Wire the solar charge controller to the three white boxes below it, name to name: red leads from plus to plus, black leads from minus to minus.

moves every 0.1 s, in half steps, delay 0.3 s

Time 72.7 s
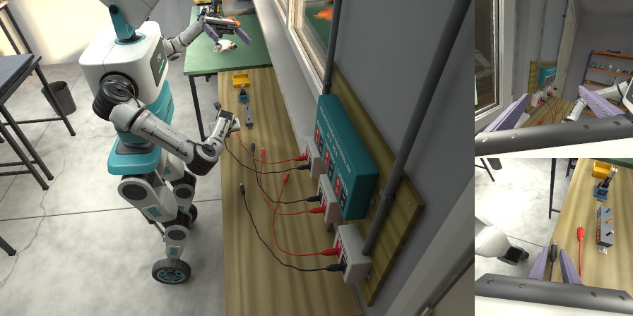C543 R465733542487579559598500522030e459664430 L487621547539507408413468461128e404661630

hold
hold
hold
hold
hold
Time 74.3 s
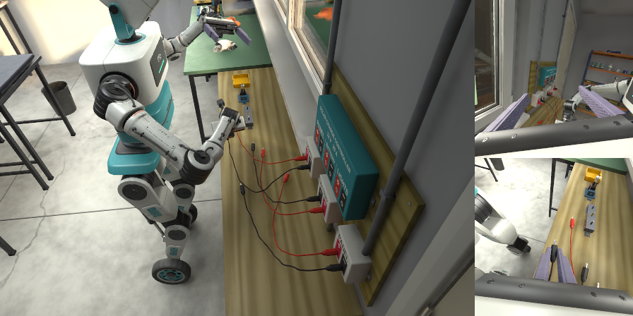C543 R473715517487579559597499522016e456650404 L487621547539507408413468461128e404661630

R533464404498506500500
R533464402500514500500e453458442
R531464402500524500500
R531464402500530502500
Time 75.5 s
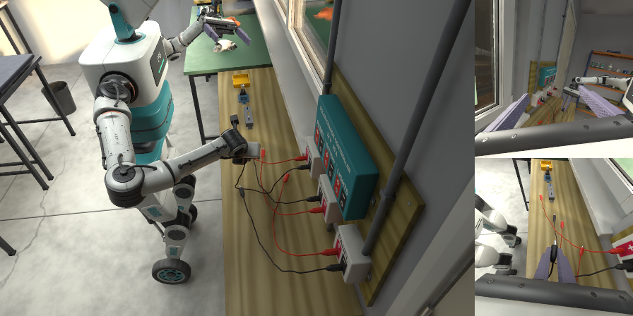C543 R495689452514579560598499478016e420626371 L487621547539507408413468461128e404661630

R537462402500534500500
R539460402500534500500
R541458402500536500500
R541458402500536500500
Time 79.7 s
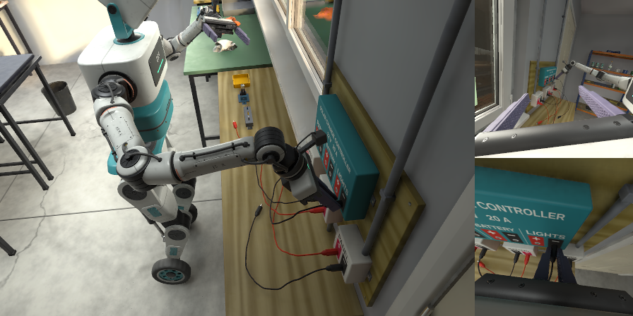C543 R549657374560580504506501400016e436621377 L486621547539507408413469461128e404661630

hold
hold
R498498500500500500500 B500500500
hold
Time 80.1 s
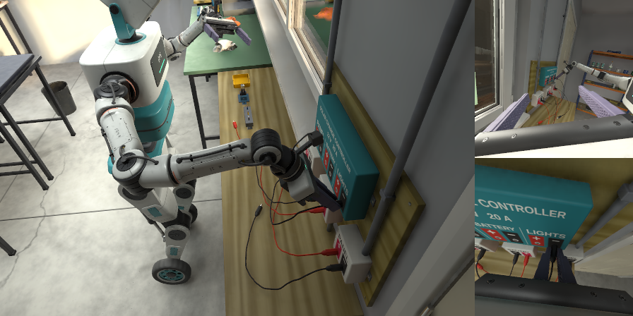C543 R549658374563578504506500400016e433621375 L487621547539507408413468461128e404661630

hold
L500500500
R500500500
hold
hold
hold
R498500500500500500510
R498500500500500500509
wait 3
R488488509500494500500
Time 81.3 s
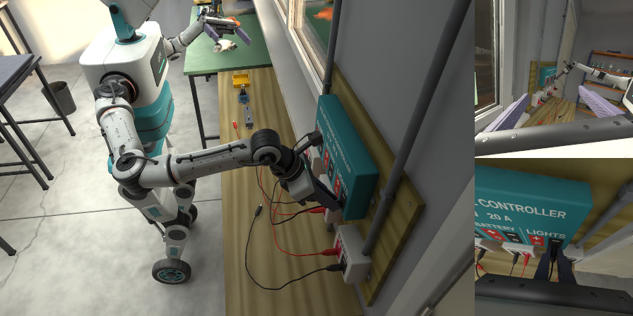C543 R549658374563578503506500400025e433621375 L487621547539507408413468461128e404661630

R469472520500486500500
R454472544500476500500
R448492575500464502505
R451512591500462502500
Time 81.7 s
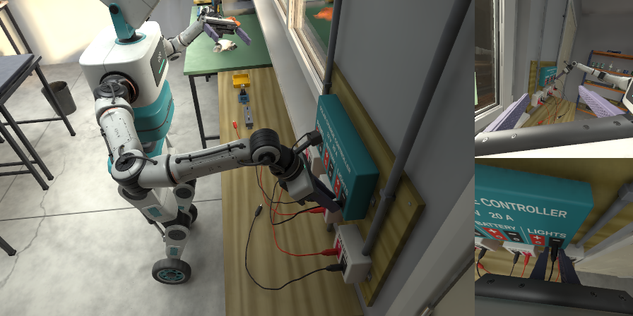C543 R547656375563578505509500400025e430621374 L487621547539507408413468461128e404661630

R455524598502466500500
R457532600502470500500
R459534598500472500500
R463536598500474500500
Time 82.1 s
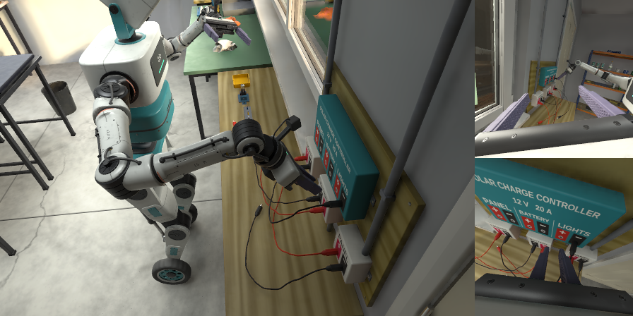C543 R535656395559578522535500406030e422621371 L487621547539507408413468461128e404661630

R465538596502476502500
R465540596502478502500
R465540598500478500500
R465540598500478500500e512504503
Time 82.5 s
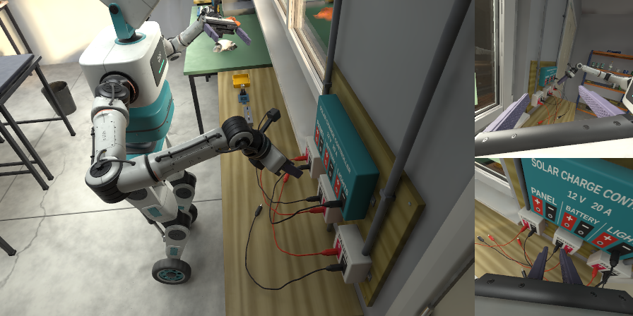C543 R527663414554578532551499414030e419622371 L487621547539507408413468461128e404661630

R467538596502480500500
R467538596502480500500
R467540596500480500500
R467538596500480500500
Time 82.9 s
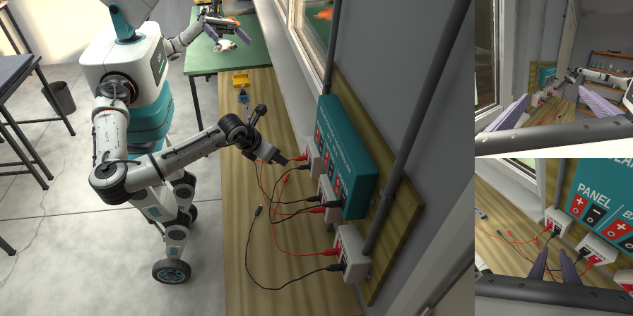C543 R519672438548578541566500425030e422624371 L487621547539507408413468461128e404661630

R467540596500480500500
R469540596500482500500
R469538598502482500500
R467538598502480500500
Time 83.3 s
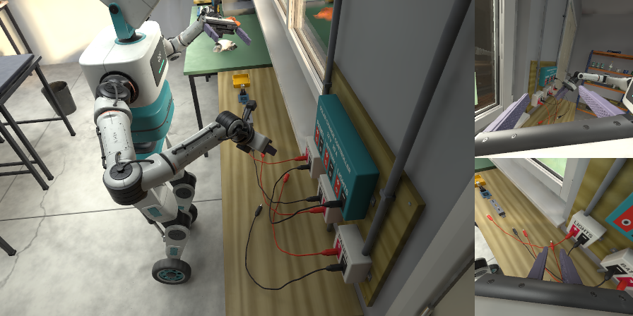C543 R512680456542578547575500434030e429629375 L487621547539507408413468461128e404661630

R467540596500480500500e550532537
R469538596500482500500e552528541
R469536596500482500500
R469536596500480500500
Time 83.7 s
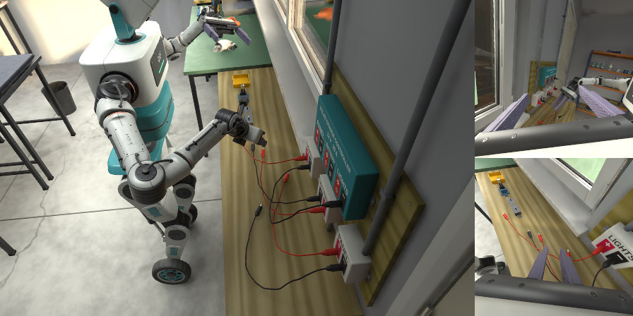C543 R505689478534578553584500446030e440636382 L487621547539507408413468461128e404661630

R469538596500480500500
R469538596500480500500
R469538596500480500500
R469538596500478500500
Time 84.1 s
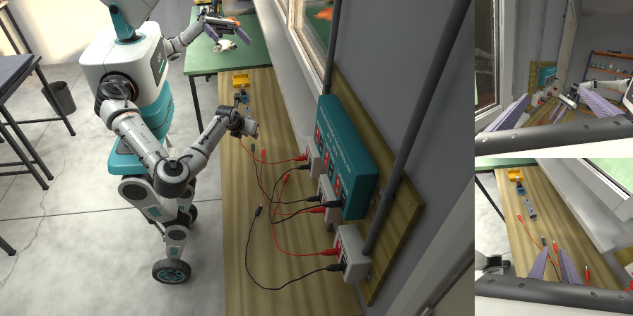C543 R498697499526578557591500458030e451644394 L487621547539507408413468461128e404661630

R469536596502478500500
R469538596502478500500
R469538596500476500500e530518581
R469538594500472500500
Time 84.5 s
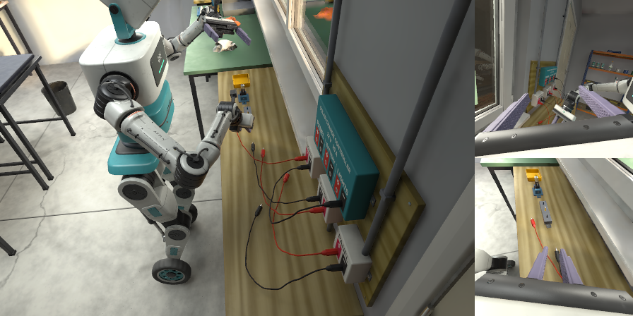C543 R491706521516578561597500474030e459652410 L487621547539507408413468461128e404661630

R471538594500472500500
R472540588502470500500
R476540577502468500500
R483538559500472500500
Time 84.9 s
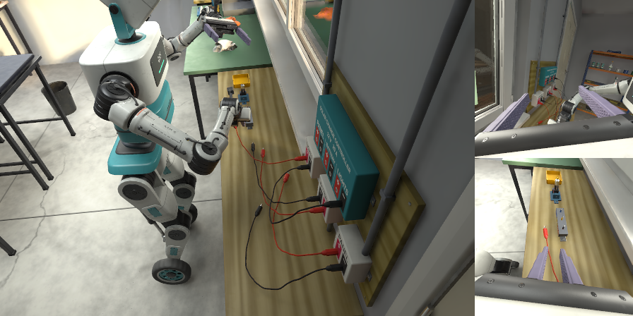C543 R484714542504578563600500493030e465656429 L487621547539507408413468461128e404661630

R486538545500480498500
R491528526500490498500
R497512510
hold
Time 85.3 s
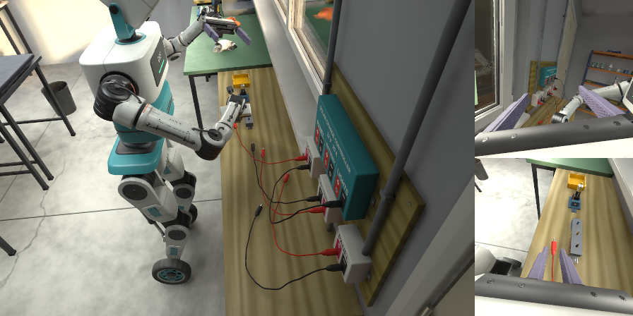C543 R479724558489577562599501517030e465659445 L487621547539507408413468461128e404661630

hold
hold
hold
hold
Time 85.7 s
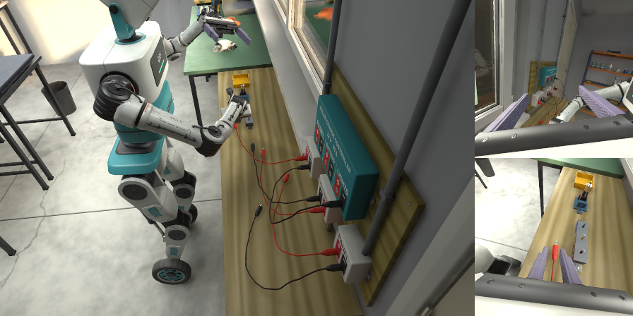C543 R478726560489578562598500518030e464660447 L487621547539507408413468461128e404661630

R504512506502500500500
R509524512
R505528514
R499526512
R498520506
R498510504
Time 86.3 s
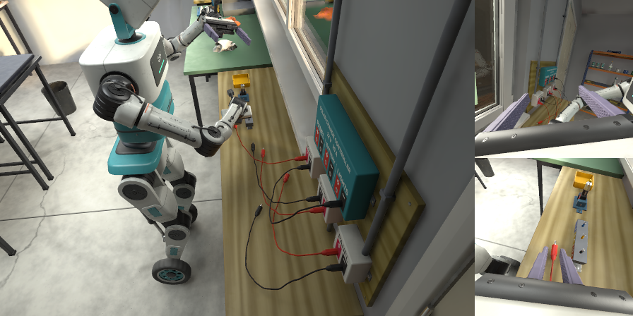C543 R480729561489577563598500518030e463662450 L487621547539507408413468461128e404661630

hold
hold
hold
R502500500500500500470
